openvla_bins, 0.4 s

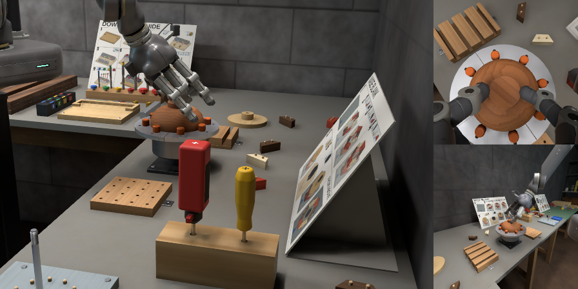R -100 -112 1230, 40 69 60, 63 26 -73, 41, tips 0 -35 176, 30 95 176, 0 30 177, -30 100 175. Camera 478, 3 -94 -33

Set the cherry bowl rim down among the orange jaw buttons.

128 128 128 128 128 128 88 128 107 133 128 131 126 128 156 135 128 131 126
